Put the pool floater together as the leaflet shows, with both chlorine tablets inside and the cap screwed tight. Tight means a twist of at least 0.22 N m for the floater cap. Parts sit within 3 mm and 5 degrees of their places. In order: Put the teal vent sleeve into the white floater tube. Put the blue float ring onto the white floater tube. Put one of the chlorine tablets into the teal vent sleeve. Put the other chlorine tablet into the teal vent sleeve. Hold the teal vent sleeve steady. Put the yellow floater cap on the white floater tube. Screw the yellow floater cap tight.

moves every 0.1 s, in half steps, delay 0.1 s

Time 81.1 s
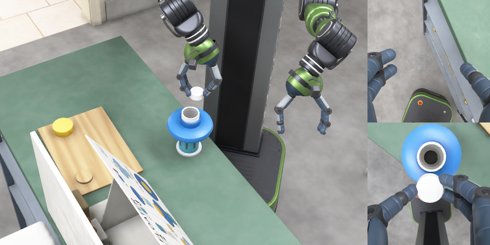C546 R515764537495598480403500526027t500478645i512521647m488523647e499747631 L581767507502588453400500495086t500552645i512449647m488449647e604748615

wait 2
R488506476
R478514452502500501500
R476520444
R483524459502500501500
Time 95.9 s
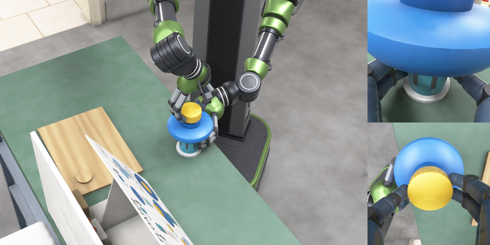C546 R512773527498600500411498454050t500467645i512533646m488534646e489712605 L512801529453523415412500548049t500533644i512467646m488467646e585748637

R498504499500642498500
R498504499500644498500
R498504499498646499500
R498504500498646500500
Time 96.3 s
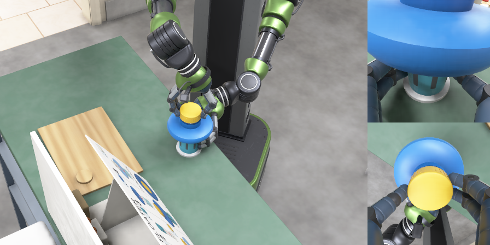C546 R511773527498600502406498534049t500467645i512533646m488534646e488725617 L512801529453523415412500548049t500533645i512467646m488467646e585748637

R498504500498636500500
R500504500498594499500
R500504500496548501500
Rt500512498i500489498
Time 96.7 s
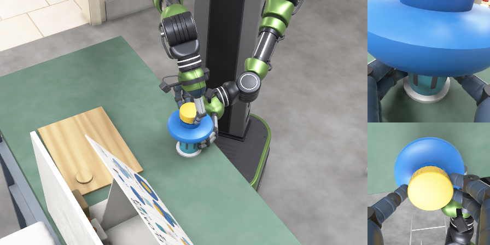C546 R511773526500600502459498591050t500467645i512534646m488535646e491731625 L512801529453523415412500548049t500533645i512467646m488467646e585748637

hold
hold
R500502500t500509499i500491499m500490499
R500500500t500503500i500497500m500497500
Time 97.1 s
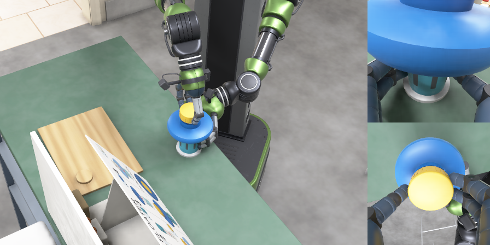C546 R511774526500600501465499594050t500467645i512534646m488535646e491732626 L512801529453523415412500548049t500533645i512467646m488467646e585748637

R500500500500492500500t500499500i500501500m500501500
R500500500502476500500t500498500i500502500m500502500
R500500502502436500500t500497500i500503500m500503500
R501500504502396500500t500496500i500503500m500503500
R501498504500370498500m500503500
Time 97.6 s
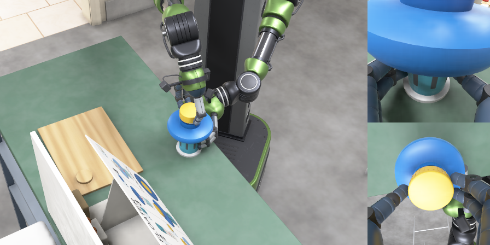C546 R511774526499600502451498587054t500465645i512536647m488537647e491731625 L512802529453523415412500548049t500533645i512467646m488467646e585748637

R502496501500360498500i500501500m500501500
R500496502500356498500t500498500
R502498501500356498500
R500498502501356498500t500498500
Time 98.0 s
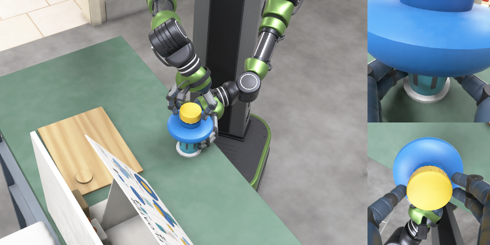C546 R511774527497600501403497523060t500462645i512538647m488539647e488725616 L512802529453523415412500548049t500533645i512467646m488467646e585748637

R501496504501364498500
R501494504503406497500
R503496503502452500500
L501510504
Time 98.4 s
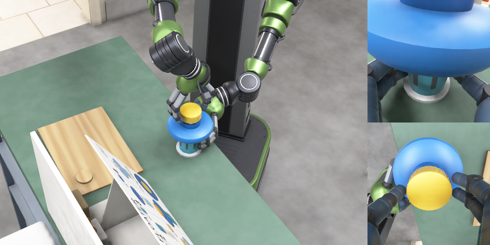C546 R511773527499600499416498446061t500460645i512538647m488539647e490711604 L512802529453523415412500548049t500533645i512467646m488467646e585748637

R499500502500498500500
hold
hold
R498500500500506500500t500504500i500496500m500496500
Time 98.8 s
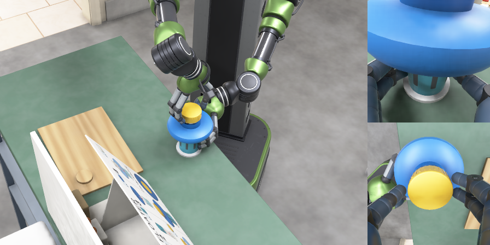C546 R512773527499600500420499441061t500460645i512538647m488539647e490710603 L512802529453523415412500548049t500533645i512467646m488467646e585748637

R498498500501512498500t500505500i500495500m500495500
R500498502501516498500i500495500m500495500
R500500502500526498500t500505500i500495500m500495500
R498500500498560500500t500505500i500499500m500499500
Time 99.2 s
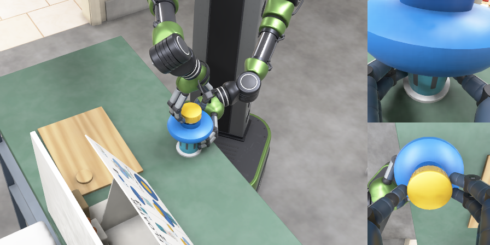C546 R511773527500600500416500445054t500464645i512535647m488536647e489710603 L512802529453523415412500548049t500533645i512467646m488467646e585748637

R498502500498600500500t500501500
R499500502500628500500t500504499i500496499m500496499
R499500502500640498500t500509499i500493499m500492499
R500500502500642498500t500511498i500491499m500491499
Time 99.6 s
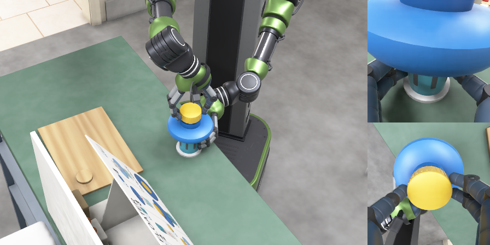C546 R511773527499600500400499493053t500465645i512534647m488535647e488720612 L512802529453523415412500548049t500533645i512467646m488467646e585748637

R500502502498642499500t500511498i500492499
R500502502498642500500t500512498i500492499m500491499
R500500502498634500500
R502500500496592501500
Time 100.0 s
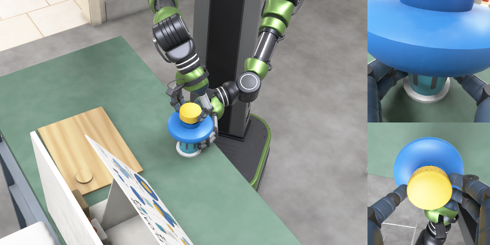C546 R511773527500600501431499572050t500466645i512533647m488534647e489730624 L512802529453523415412500548049t500533645i512467646m488467646e585748637

R502500500496546501500
hold
hold
hold
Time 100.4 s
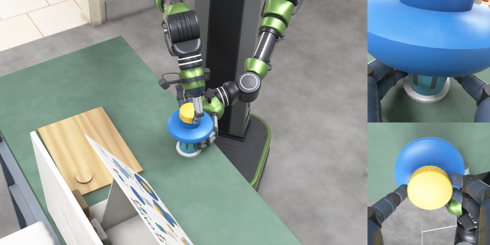C546 R511773527500600500465500594050t500466645i512533647m488534647e491733627 L512802529453523415412500548049t500533644i512467646m488467646e585748637

Rt500508499i500493499m500493499
R502502501t500503500i500498500m500498500
R502500501500492500500t500499500i500501500m500501500
R502500501500476500500t500498500i500502500m500502500
R500500502500436500500t500497500i500503500m500503500 Lt500480496i500519495
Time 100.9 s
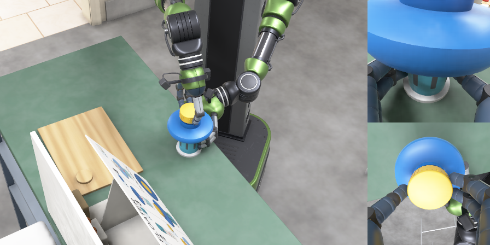C546 R511773527500600500463500593053t500465645i512535647m488536647e491732627 L512802529453523415412500548049t500533645i512467646m488467646e585748637

R500500502500396500500t500496500i500503500m500504500
R500498500500370498500i500503500m500502500
R500498500500360498500
R500498500501356498500
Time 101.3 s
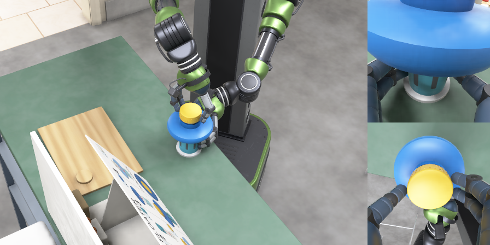C546 R512774527499600500416499554060t500461645i512538647m488539647e489730623 L512802529453523415412500548049t500534645i512467646m488467646e585748637

R500498502501356498500t500499500
R500498502501356498500
R501498504501364498500
R503496503501404498500
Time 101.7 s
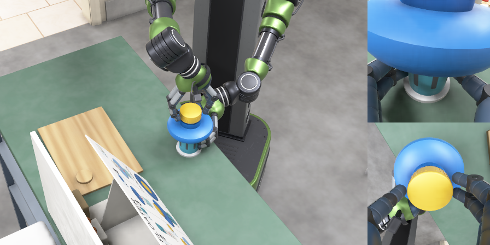C546 R512774527499600499405499469061t500461645i512539647m488539647e488718610 L512802529453523415412500548049t500534645i512467646m488468646e585748637

hold
hold
hold
hold
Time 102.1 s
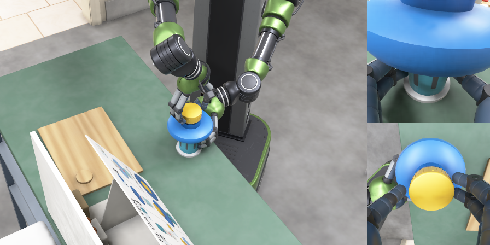C546 R512773527500600500419500441061t500460645i512539647m488539647e490710603 L512802529453523415413500548049t500534645i512467646m488468646e585748637

R496500501500506502500t500504500i500496500m500496500
R494500501500512502500t500505500i500495500m500495500
R494500501500516500500t500505500i500495500m500495500
R497498503500524500500t500505500i500495500m500495500
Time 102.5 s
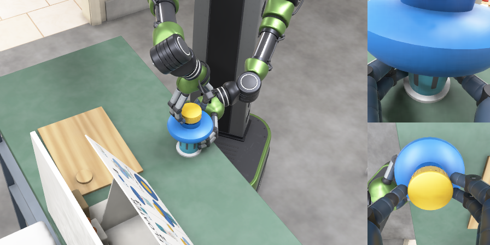C546 R512774527499600500417500444055t500464645i512536647m488536647e490710603 L512802529453523415413500548049t500534645i512467646m488468646e585748637

R499500502500560500500t500501500i500495500m500499500
R498500500500600500500t500503499i500498499m500498499
R498500500500630500500t500507499i500495499m500494499
R500500502498638499500t500512497i500493498m500491498
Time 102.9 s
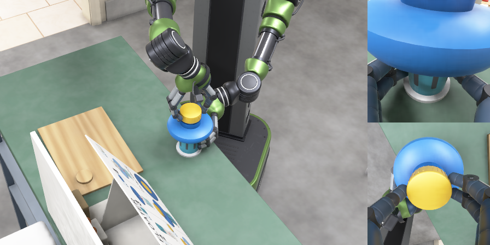C546 R511774527499600500401499483052t500465645i512534647m488535647e488717608 L512802529453523415413500548049t500534645i512467646m488468646e585748637

R500500502498640499500t500512498
R500500502498642500500t500512498i500492499
R500500502498642500500m500491499
R500500500498634500500
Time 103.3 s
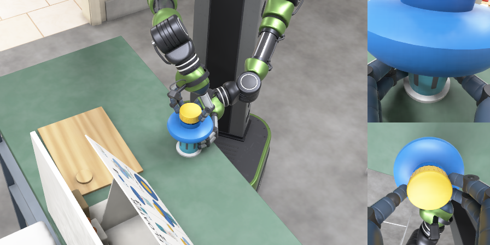C546 R511774527499600501423499564050t500466645i512533646m488534646e488729621 L512802529453523415413500548049t500534645i512467646m488468646e585748637

R500498500496592499500
R502498500496546501500
hold
hold
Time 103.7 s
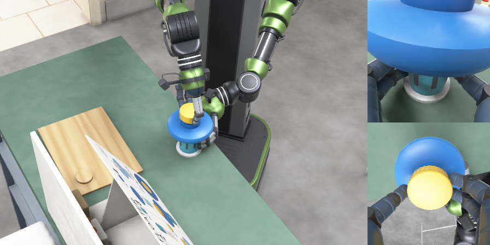C546 R511774527500600500465500594050t500466645i512534647m488534647e491733627 L512802529453523415412500548049t500534645i512467646m488468646e585748637

hold
R500500502t500508499i500493499m500493499
R500500502500498500500t500503500i500498500m500498500
R500500502500490500500t500499500i500501500m500501500
R502500501500476500500t500498500i500502500m500502500
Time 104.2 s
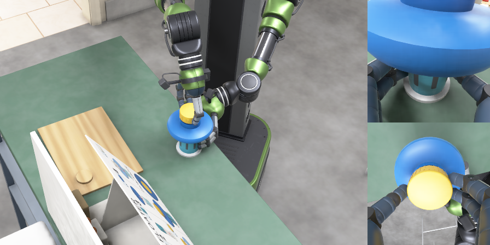C546 R511774527500600500465500594051t500466645i512534647m488534647e491733627 L512802529453523415412500548049t500534645i512467646m488468646e585748637

R500500502500436500500t500497500i500503500m500503500
R500500502500396500500t500496500i500504500m500504500
R498498500500368500500m500503500
R500498500500358498500i500502500
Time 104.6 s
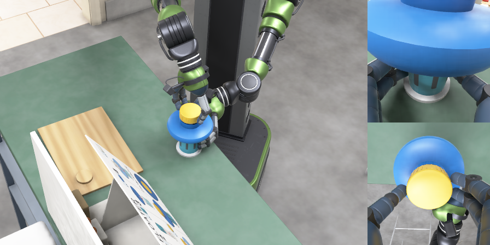C546 R511774527499600500429499570058t500462645i512538647m488538647e490731625 L512802529453523415412500548049t500534645i512467646m488468646e585748637

R500498500501356498500
R502498501501356498500t500499500
R502498501501356498500
R501496504501364498500
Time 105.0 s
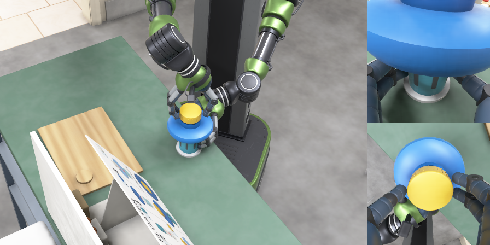C546 R512774527499600499401499490061t500461645i512539647m488539647e488722613 L512802529453523415412500548049t500534645i512467646m488468646e585748637

R501496504501406498500
R501496504502454500500
hold
hold
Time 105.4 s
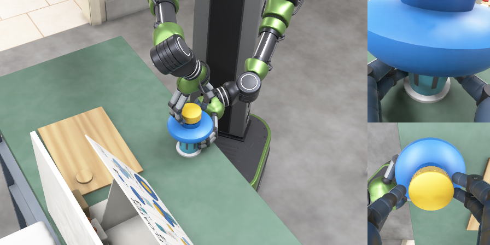C546 R512774527500600500419500441061t500460645i512539647m488539647e490710603 L512802529453523415412500548049t500534645i512468646m488468646e585748637

R498498500500500500500
hold
hold
R497500503500506500500t500504500i500496500m500496500
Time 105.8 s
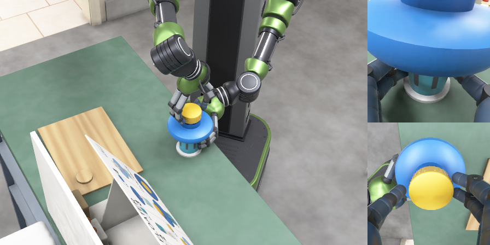C546 R512774527500600500419500441061t500460645i512539647m488539647e490709602 L512802529453523415412500548049t500534645i512468646m488468646e585748637

R497502503500512500500t500505500i500495500m500495500
R497502503500516500500t500505500i500495500m500495500
R498500500500524500500t500505500i500495500m500500499
R498500500500560500500t500505500i500500499m500501500
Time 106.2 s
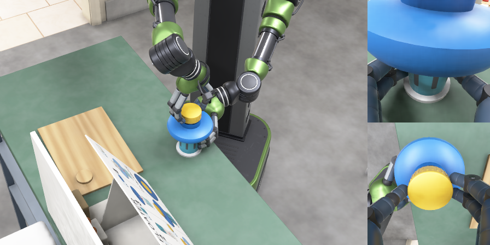C546 R512774527500600500415500447054t500465645i512535647m488536647e489711603 L512802529453523415412500548049t500534645i512468646m488468646e585748637

R498500500500600500500t500502500i500498500m500497500
R498500500500630500500t500506499i500495499m500493499
R499500502498640500500t500510498i500491499m500490499
R499500502498642500500t500511498
